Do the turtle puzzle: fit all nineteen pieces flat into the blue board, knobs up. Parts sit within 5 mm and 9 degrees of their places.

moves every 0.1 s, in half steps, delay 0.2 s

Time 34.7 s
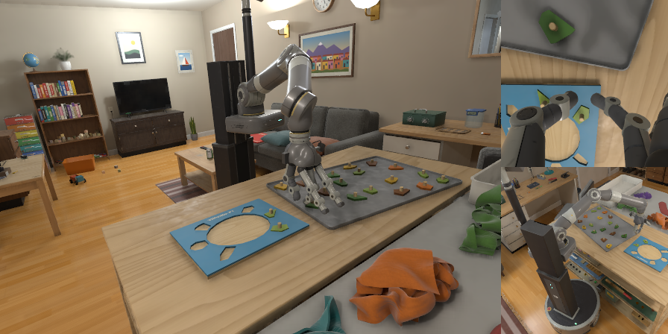C519 R536594454500600499555499417019t500478676i530623659m500520678r470623659e542495546

R608500570e561482559
R608500570e559488559
R608500570i500503497e553490560
R606500570e549492558
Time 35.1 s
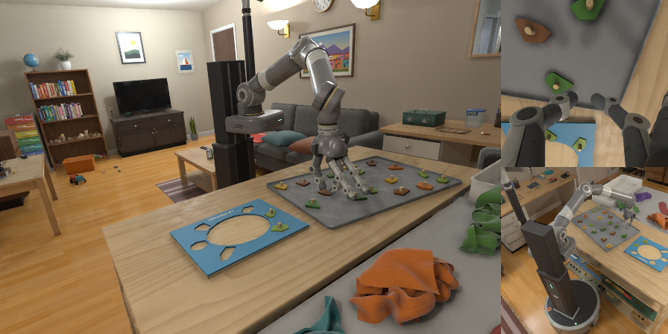C519 R560594469500600499555499416019t500478676i530623659m500520678r470623659e557488560

R606502570
R606504570
R602508566502502500500
R591510559
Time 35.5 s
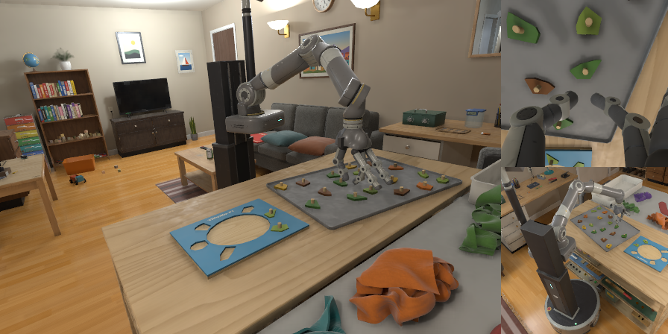C519 R584594485500600499555499416019t500478676i530622659m500520678r470623659e568486573

R570514545e529516534
R544516529
R521512514
hold
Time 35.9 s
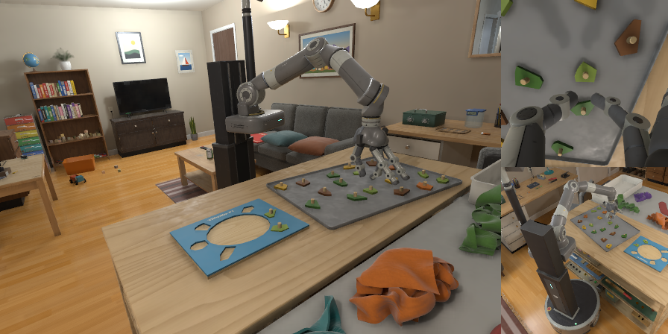C519 R602597496500600500554500416019t500478676i530622659m500520678r470623659e576488583

hold
hold
R506522504
R510544505
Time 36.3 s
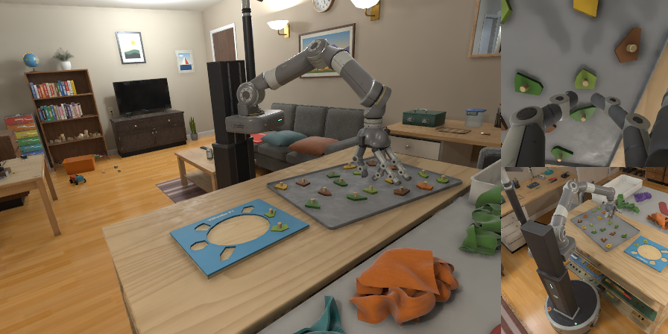C519 R604598497500600500554500416019t500478676i530622659m500520678r470623659e577489584

R508546503
R504532502t500501500
R502522502
R502516500t500505500i500502498m500495500r500502498
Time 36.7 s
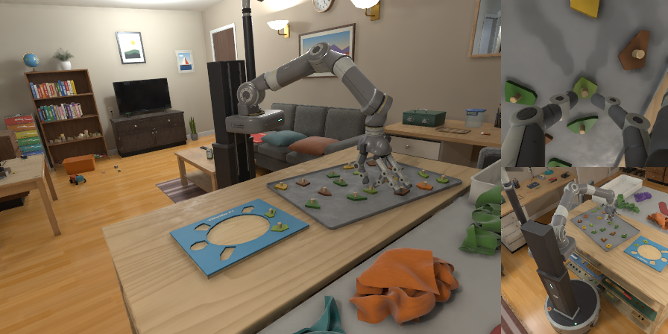C519 R605606498500600500554501416019t500478676i530622659m500520678r470623659e578493583

R500510500t500506500
R498504500t500506500m500494500
Rt500506500m500494500
Rt500503500m500499500
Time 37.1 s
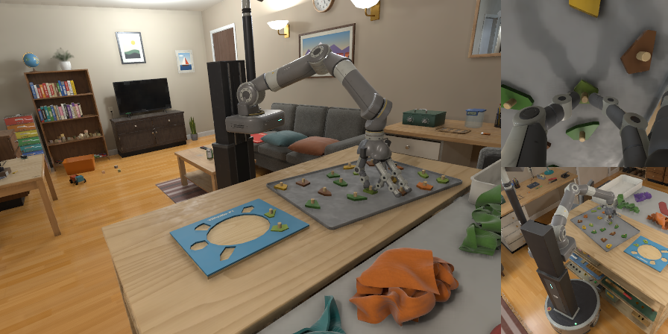C519 R606609498500600500554500416011t500482676i530621660m500516678r470622659e579495582

Rt500504498m500493497r500502498
Rt500507496i500499501m500488494r500498501
Rt500510495i500495504m500483492r500494505
R500488500i500492506m500485493r500493506
R496474498500498500500i500491506m500485494r500494504
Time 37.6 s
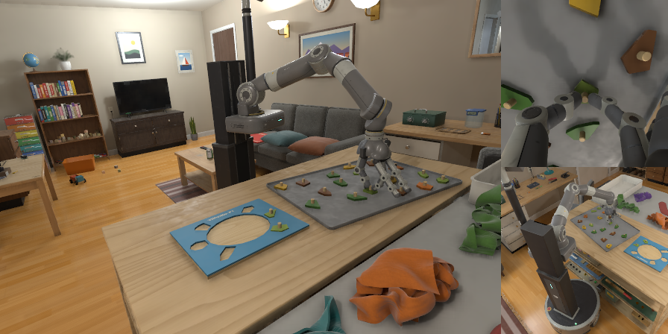C519 R606609498500600500554500416007t500484676i530620661m500515678r470618662e579495582

R479460494500496500500i500492506r500495503
R457454485500494500500i500492505r500495503
R424458474500488500500i500492505r500492505e473460488
R397468466500484500500i500496502r500492505e464460477
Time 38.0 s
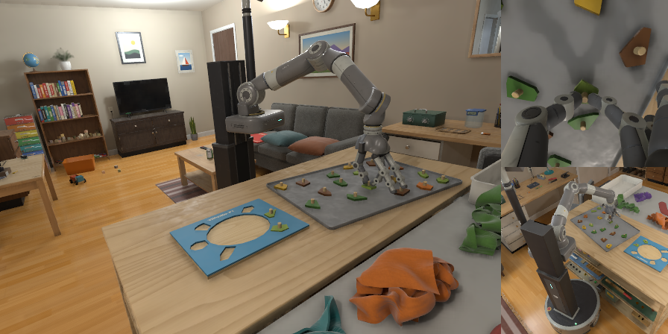C519 R602603497500600500556500417007t500484676i530611668m500514678r470610669e577492583

R381480461500482500500i500495502e455462465
R374488458500480500500e450470458
R372494458502480502500i500494503r500498501
R370498458502480502500i500494503
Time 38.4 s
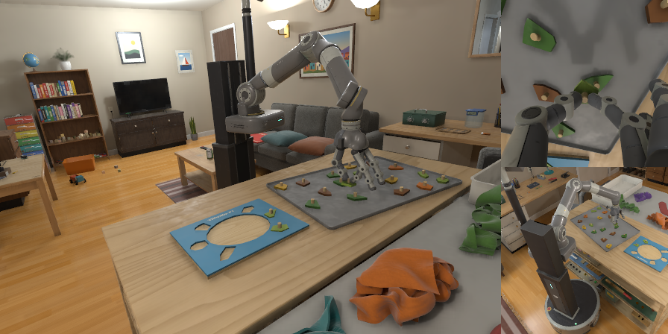C519 R579597490501600499566499425007t500484675i530602673m500514678r470602673e569482578

R370498456500480500500
R368500458500482500500r500498501
R370498458500482502500e442496452
R370500458498480502500e442502452
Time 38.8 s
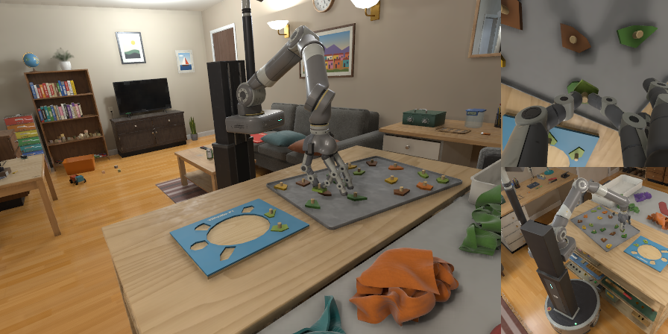C519 R550596480500600500577500437007t500484675i530596676m500514678r470601674e556478567

R370500458498480500500e434504451
R370500458500480500500e428508452
R370500458500480500500e426514452
R370500456498480500500e424518454
